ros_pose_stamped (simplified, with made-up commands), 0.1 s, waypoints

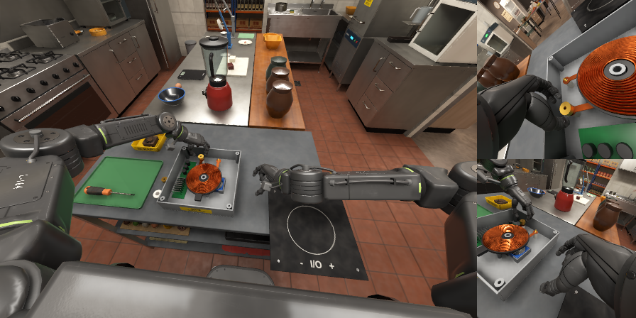R 403 -24 153, -6 43 -90, 99 16 1, 40, tips 12 3 105, 13 75 105, 5 36 62, -8 34 55, -17 33 50. L 571 227 82, 0 3 -100, -37 93 3, 36, tips 13 -15 104, 20 -64 105, 5 -63 105, -8 -34 55, -18 -34 48. Base. Head 6 51. Camera 130 9 624, 62 6 -78, 10 -99 0
right_pose: {position: {x: 0.4028, y: -0.0239, z: 0.1532}, orientation: {x: -0.632, y: -0.742, z: -0.147, w: 0.168}}
right_gripper: {position: 0.0401}
right_thumb: {thumb_x: 0.0122, thumb_y: 0.0030, thumb_z: 0.1046}
right_index: {index_x: 0.0128, index_y: 0.0752, index_z: 0.1055}
right_middle: {middle_x: 0.0055, middle_y: 0.0363, middle_z: 0.0624}
right_ring: {ring_x: -0.0081, ring_y: 0.0336, ring_z: 0.0555}
right_little: {little_x: -0.0175, little_y: 0.0328, little_z: 0.0502}
left_pose: {position: {x: 0.5709, y: 0.2269, z: 0.0818}, orientation: {x: -0.187, y: 0.982, z: 0.014, w: 0.000}}
left_gripper: {position: 0.0360}
left_thumb: {thumb_x: 0.0126, thumb_y: -0.0149, thumb_z: 0.1044}
left_index: {index_x: 0.0204, index_y: -0.0636, index_z: 0.1054}
left_middle: {middle_x: 0.0052, middle_y: -0.0633, middle_z: 0.1051}
left_ring: {ring_x: -0.0084, ring_y: -0.0338, ring_z: 0.0555}
left_little: {little_x: -0.0183, little_y: -0.0335, little_z: 0.0484}
base: {forward: 0.0000, left: 0.0000, turn_left: 0.000}
head: {pan: 0.100, tilt: 0.899}

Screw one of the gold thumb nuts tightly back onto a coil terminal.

right_pose: {position: {x: 0.4032, y: -0.0248, z: 0.1528}, orientation: {x: -0.634, y: -0.740, z: -0.147, w: 0.169}}
right_gripper: {position: 0.0398}
right_thumb: {thumb_x: 0.0124, thumb_y: 0.0036, thumb_z: 0.1042}
right_index: {index_x: 0.0128, index_y: 0.0754, index_z: 0.1055}
right_middle: {middle_x: 0.0055, middle_y: 0.0363, middle_z: 0.0619}
right_ring: {ring_x: -0.0085, ring_y: 0.0336, ring_z: 0.0553}
right_little: {little_x: -0.0175, little_y: 0.0329, little_z: 0.0498}
left_pose: {position: {x: 0.5691, y: 0.2251, z: 0.0900}, orientation: {x: -0.407, y: 0.913, z: 0.004, w: 0.000}}
left_gripper: {position: 0.0364}
left_thumb: {thumb_x: 0.0133, thumb_y: -0.0148, thumb_z: 0.1044}
left_index: {index_x: 0.0204, index_y: -0.0637, index_z: 0.1054}
left_ring: {ring_x: -0.0084, ring_y: -0.0338, ring_z: 0.0556}
left_little: {little_x: -0.0180, little_y: -0.0336, little_z: 0.0487}
base: {forward: 0.0000, left: -0.0003, turn_left: 0.000}
